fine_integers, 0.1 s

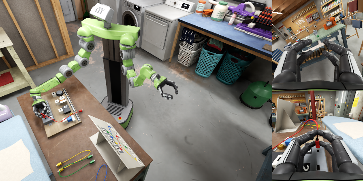R 732 -257 108, 62 78 -6, 78 -63 -4, 0, tips 19 -5 145, 18 4 146, -18 10 146, -18 -11 146. L 495 640 426, 54 83 -10, 71 -52 -48, 29, tips 18 23 147, 18 -23 146, -18 -23 146, -18 23 146. Base. Camera 1169 567 1078, -68 -17 -71, -29 95 6
73203,-25658,10785,-17472,-7959,-16205,0,1947,-503,14550,1842,440,14633,-1842,980,14557,-1842,-1127,14580,49523,64047,42552,-17749,-4488,-12115,2935,1842,2277,14668,1842,-2258,14626,-1842,-2258,14626,-1842,2259,14624,0,0,0

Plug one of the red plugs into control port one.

73187,-25490,10490,-17474,-7957,-16200,0,1840,2441,12491,1842,-3678,11323,-1842,-3092,11570,-1842,2974,11680,49505,64059,42555,-17757,-4496,-12117,2946,1842,2348,14695,1842,-2289,14634,-1842,-2289,14634,-1842,2292,14633,9,-20,0
